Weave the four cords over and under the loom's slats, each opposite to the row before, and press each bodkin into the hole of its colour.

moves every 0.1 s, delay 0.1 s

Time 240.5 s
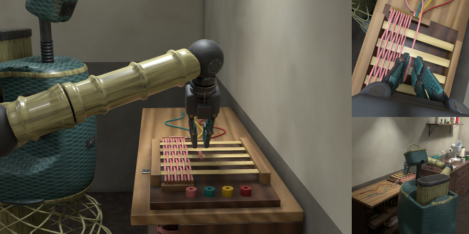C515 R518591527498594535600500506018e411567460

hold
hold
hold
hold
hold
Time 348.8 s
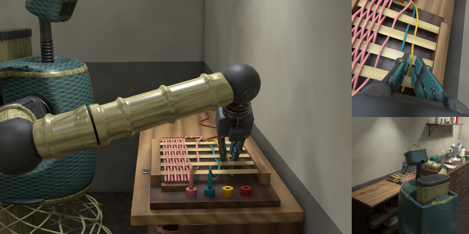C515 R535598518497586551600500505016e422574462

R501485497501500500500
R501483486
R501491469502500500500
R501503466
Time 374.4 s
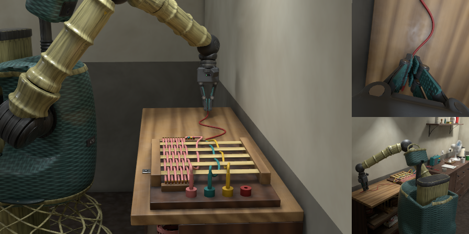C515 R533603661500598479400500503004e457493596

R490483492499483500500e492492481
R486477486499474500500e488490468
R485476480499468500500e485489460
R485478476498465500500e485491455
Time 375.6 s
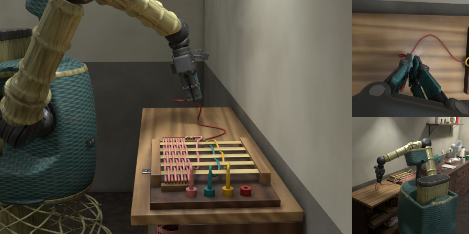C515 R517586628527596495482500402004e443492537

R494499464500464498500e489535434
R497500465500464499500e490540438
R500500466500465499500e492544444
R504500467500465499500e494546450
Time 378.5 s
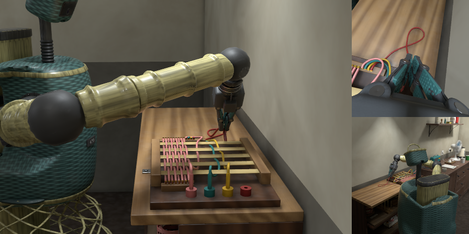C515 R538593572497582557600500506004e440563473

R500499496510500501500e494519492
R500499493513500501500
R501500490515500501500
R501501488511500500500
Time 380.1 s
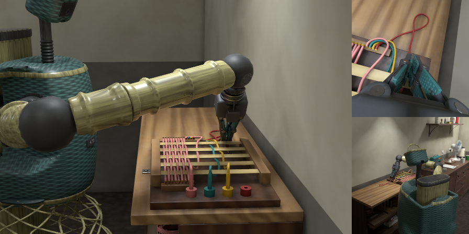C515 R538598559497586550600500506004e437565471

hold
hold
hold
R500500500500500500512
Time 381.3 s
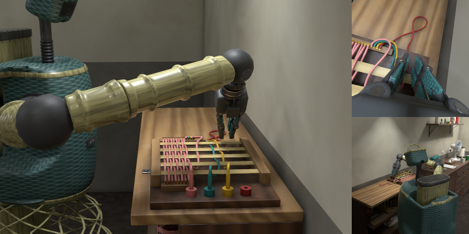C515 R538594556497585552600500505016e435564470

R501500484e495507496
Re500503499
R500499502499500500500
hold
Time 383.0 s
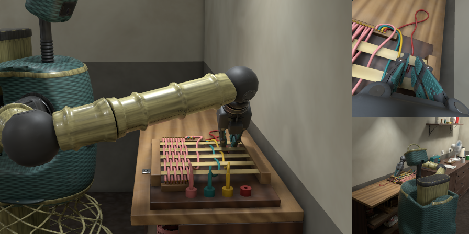C515 R538599545497579562600500505016e429572465

R500505507506500500500
R500503506
Re502505500
hold
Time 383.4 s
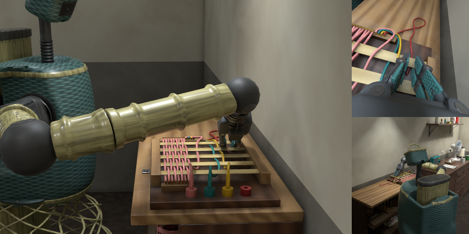C515 R538600546497572569600500505016e429575464

hold
R500503504500500500492
R500502502
hold
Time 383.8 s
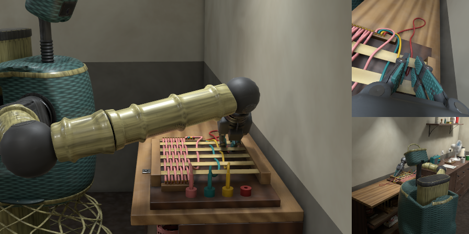C515 R538600546497572570600500504016e429576464

R500502502
R500501502500499500497
R500501501
R500497498
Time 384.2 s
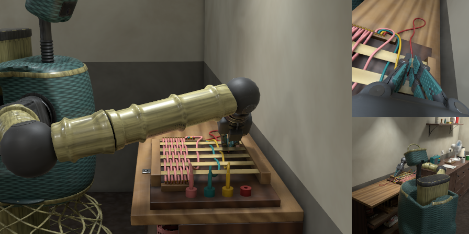C515 R538601546496572570600500505007e429576464

R500494495499500499500
R500492495495500499500
R500493499492500500500
R500496505489500500500
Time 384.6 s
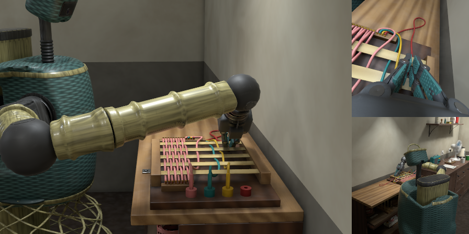C515 R538599545497574567600500505007e429575465

R499497507487500499500
R499498506486500499500
R500499505485500500500e509484508
R501500504485500500500
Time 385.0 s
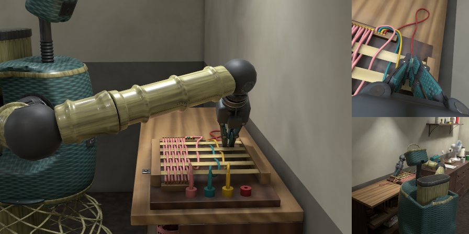C515 R538598547498585553600500505007e431567467

R500500503486500499500
R499498502487500499500
R500498500488500500500
R501498498489499500500
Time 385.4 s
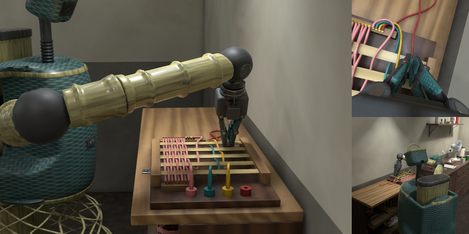C515 R538597548499594533600500504006e434560471

R500497496490500500500
R500495494494500500500
R500493492
R500493489502500500500e495504496
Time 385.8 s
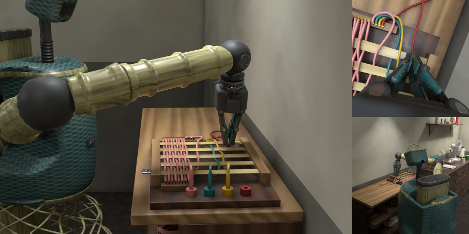C515 R538596546499598521600500505006e436555473

R500493487506500500500e493510493
R501494486511500500500
R501495485516500500500
R501497485519500501500
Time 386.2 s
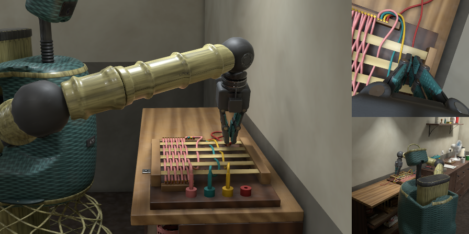C515 R539593540499596529600500505006e433558471

R500499487519500501500
R500502490517500501500
R500502492516500500500
R501503495514500500500e494521493
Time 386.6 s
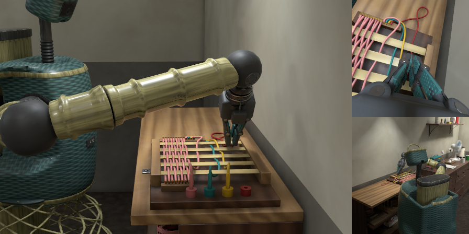C515 R539593534497584554600500505006e428567466

R500504497510500501500
R500502499505500500500
R500499501502500500500
hold
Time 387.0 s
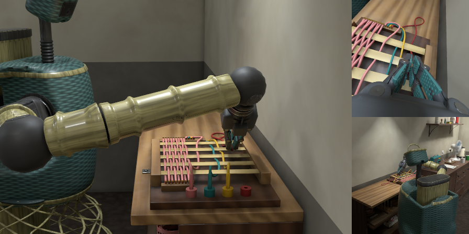C515 R539594532497574567600500505006e426573464

hold
hold
hold
hold
R500500502
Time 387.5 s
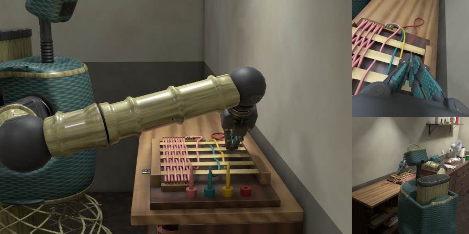C515 R539594533497574567600500505006e426574464

hold
hold
hold
R500499501500500500512
hold
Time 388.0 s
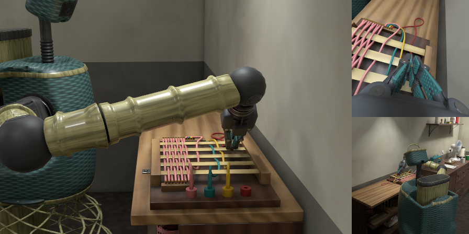C515 R539594533497574567600500505006e427573464

hold
hold
R500499502497500500500
R500497505492500499500
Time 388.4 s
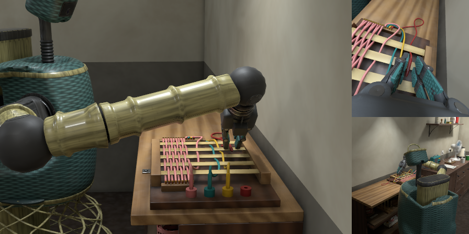C515 R539594533497574567600500505019e427573464

R499495508488500499500
R499494509487500500500
R500495509487500500500
R500496511487500499500
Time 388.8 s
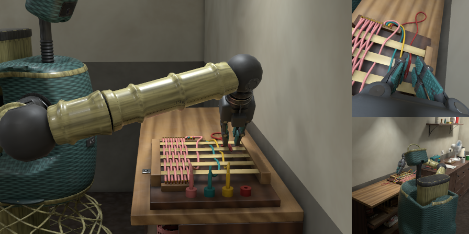C515 R539592536497583555600500505019e428567466

R499496513487500499500
R499497512488500500500e509486508
R500498510491500500500e508490507
R500499504495500500500e503495503
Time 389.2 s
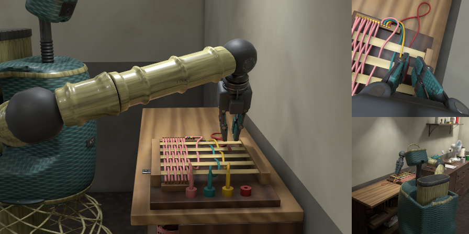C515 R538591541498592538600500505019e432560470

hold
hold
hold
hold
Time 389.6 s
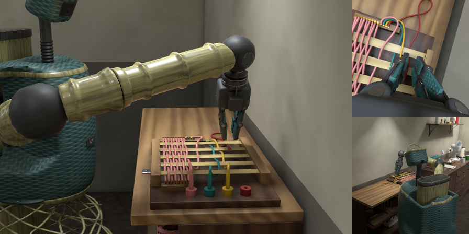C515 R538590541498594534600500505019e433559471

hold
R500503505498501500500
R500506509496502500500
R499509512495502500500
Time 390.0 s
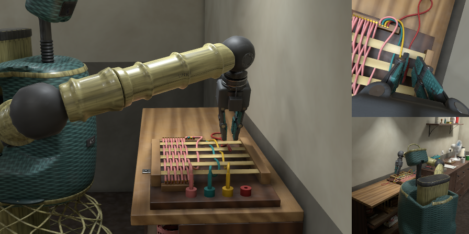C515 R538592543499595532600500504019e433558471

R499512512494501500500
R499512509496501500500
R500509505
R500505501
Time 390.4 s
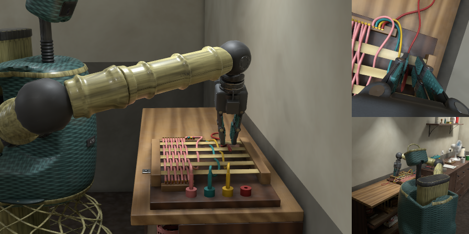C515 R538596547499597526600500502019e435557472

hold
hold
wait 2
R500499500500500500481
hold
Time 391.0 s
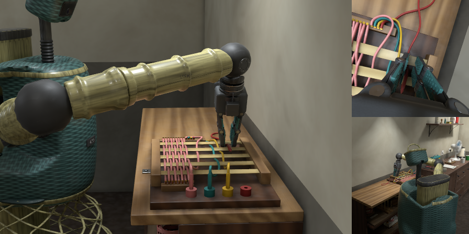C515 R538597547499596526600500502019e435557472

R500500501
R500500501
hold
R501496500504499500500
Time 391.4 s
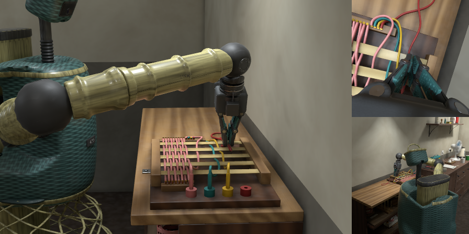C515 R538597547499596526600500502004e435557472

R501494499509498500500
R502493498512498500500e496515493
R502493498512499500500
R501495499511499500500
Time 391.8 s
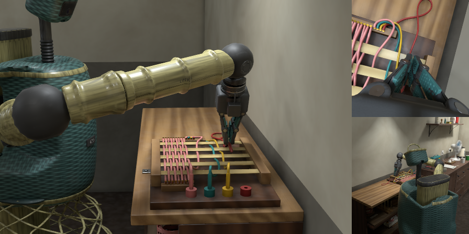C515 R539595546499593537600500504004e434561470

R500496499510499500500
R500498498509500501500
R500499497509500501500
R500497497510500500500
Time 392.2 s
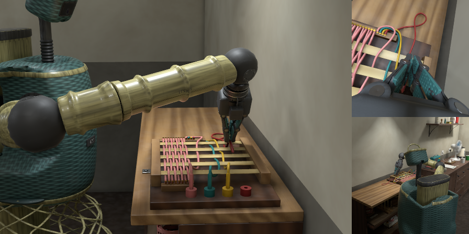C515 R539593546497586551600500505004e432565468

R500497497510500500500
R501498497510500500500
R501498496510500500500
R500498494513500501500
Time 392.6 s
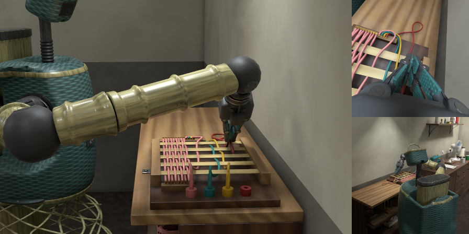C515 R539592544497577563600500505004e430570466

R500497490515500501500e493523493
R500501487511500500500e495517495
R500505487503500500500e495507497
R500505491495500500500
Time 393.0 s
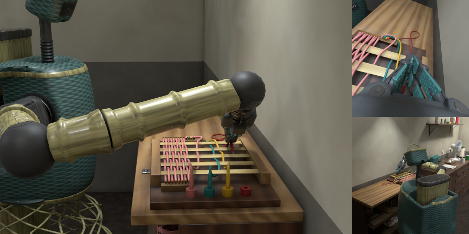C515 R539592540496564576600500505004e427577464

R500505493490500500500
R501507492486500500500
R501507491484500499500
R500508492483500499500
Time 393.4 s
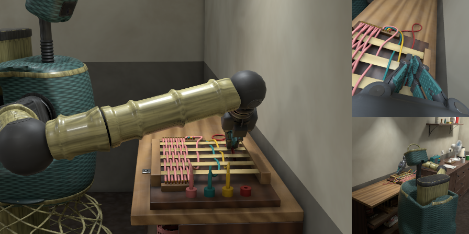C515 R539595535497573568600500505004e427574464

R500508493484500499500
R500505495490500500500
R500502498
R500501500499500500500
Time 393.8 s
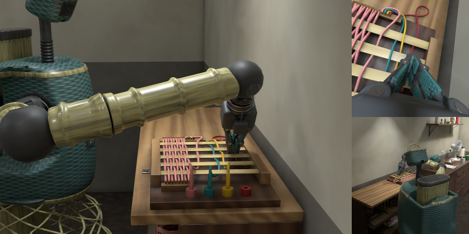C515 R540598532498586551600500505004e428569466

hold
hold
hold
R500500501500500500512
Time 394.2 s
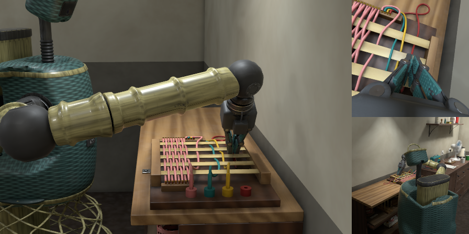C515 R540598532498586550600500505004e428569466

hold
hold
hold
R500494499
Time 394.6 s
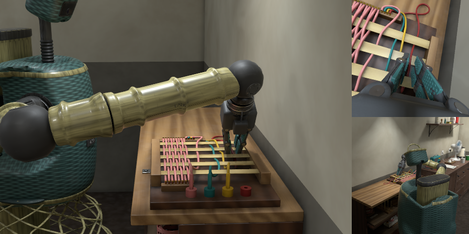C515 R540598532498586550600500505016e428569466

R500485496501500500500
R500483486502500500500e498501499
R501492469502500500500e496506497
R501503465
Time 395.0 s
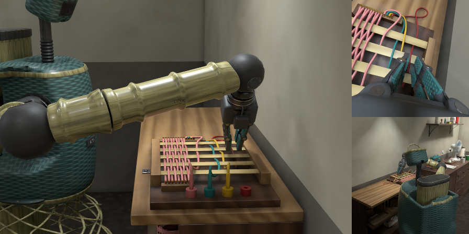C515 R540593529498586552600500505016e428568466

R500510478
R500512493
R501512500499500500500
R501509501501500500500
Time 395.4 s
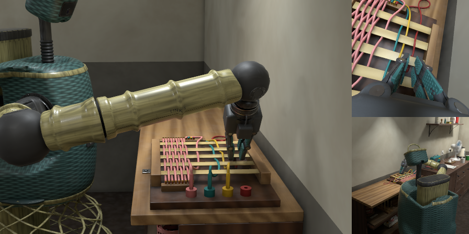C515 R540597518497585553600500505016e426570464

R500504501506500500500
R499501501511500500500
R499501502514500501500
R500502504512500501500
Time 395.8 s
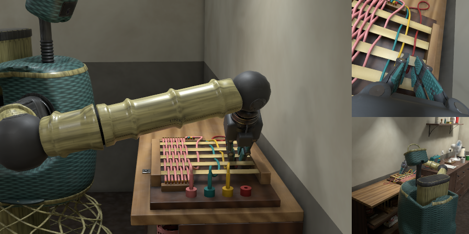C515 R540599519497580560600500505016e425573463

R500505507507500500500
R500504507503500500500
hold
hold
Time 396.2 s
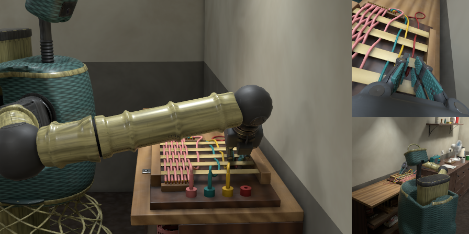C515 R540600519497572569600500504016e424577462

R499502504500500500492
R499502503500499500492
R500502503500499500492
R500501503500500500490
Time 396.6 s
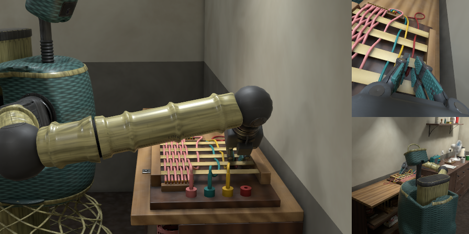C515 R540600519497572570600500504010e424577462

hold
R500500502
R501497499e501503500
R501493496498499499500
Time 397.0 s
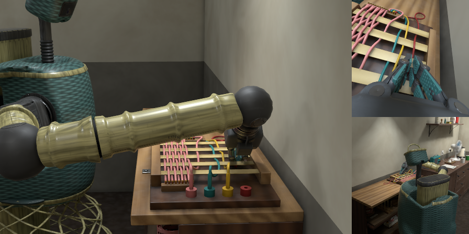C515 R540601520497572570600500504007e424577462

R500492497494499499500
R500494501490500500500
R500497506486500500500
R500498508484500499500
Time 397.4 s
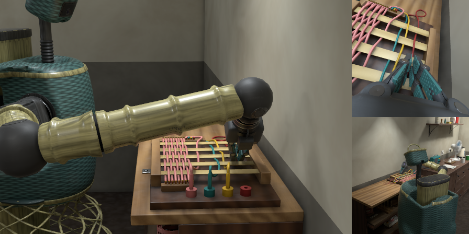C515 R540598518497577563600500505007e425575463

R499498507483500499500
R499499506482500500500
R500500504483500500500e506486506
R500500503486500499500e506490505
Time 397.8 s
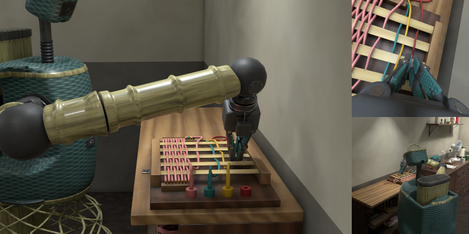C515 R540598521498591542600500505007e427566466

R500499501489500499500
R500498498490501500500
R500497498491500500500
R500497497492500500500
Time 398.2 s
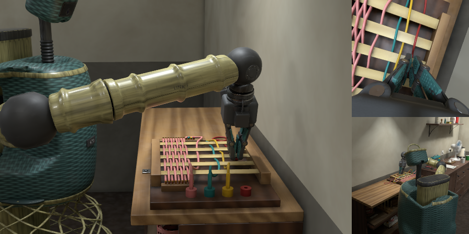C515 R540597521499597524600500505007e429562468

R500495494495500500500
R500494492498500500500
R500494489502500500500
R501493488506500500500
